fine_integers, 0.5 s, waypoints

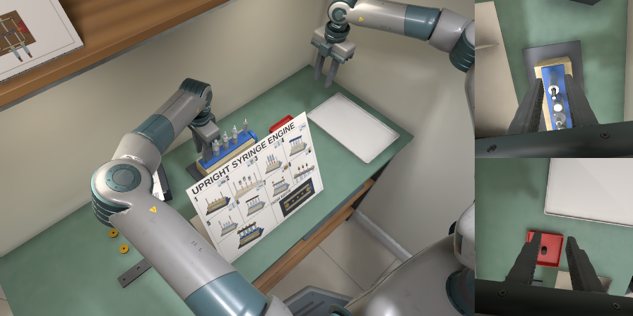R 719 -325 219, 0 0 -100, -98 -18 0, 38. L 703 137 134, 0 0 -100, 98 19 0, 32. Base. Camera 138 333 977, 49 -27 -83, -49 -87 0
71913,-32479,21945,-24138,20042,39,3839,70284,13712,13368,20008,24190,5,3242,0,0,0

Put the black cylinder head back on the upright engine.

71878,-32530,21955,-24130,20036,42,3839,69556,15579,21264,20018,24197,1,3242,10,-13,0
